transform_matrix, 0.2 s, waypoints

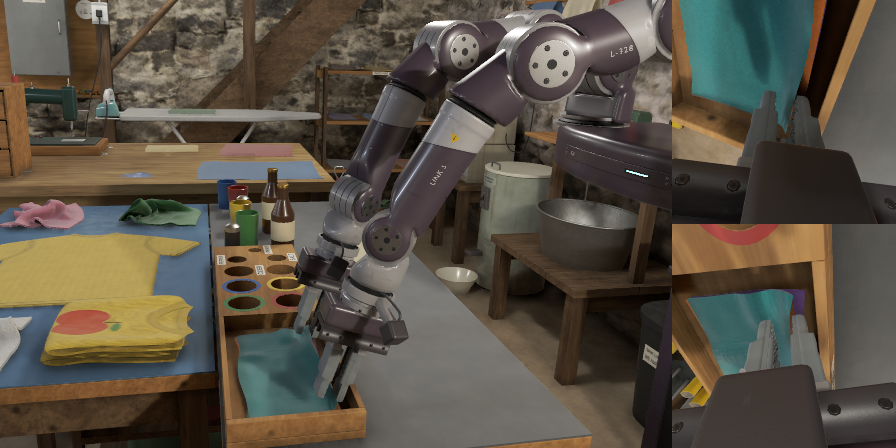R 593 -88 41, 32 2 -95, -95 -1 -32, 16. L 592 101 41, 32 -1 -95, -95 0 -32, 16. Base. Camera 750 828 486, -20 -94 -28, -98 20 3
right matrix: 0.013 -0.946 0.324 0.593 -1.000 -0.007 0.018 -0.088 -0.015 -0.324 -0.946 0.041; gripper: 0.016
left matrix: -0.005 -0.948 0.318 0.592 -1.000 0.002 -0.007 0.101 0.006 -0.318 -0.948 0.041; gripper: 0.016
base: 0.000 0.000 0.000

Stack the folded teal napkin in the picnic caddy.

right matrix: 0.013 -0.946 0.325 0.591 -1.000 -0.007 0.019 -0.088 -0.016 -0.325 -0.946 0.045; gripper: 0.019
left matrix: -0.005 -0.948 0.319 0.590 -1.000 0.003 -0.007 0.101 0.006 -0.319 -0.948 0.045; gripper: 0.019
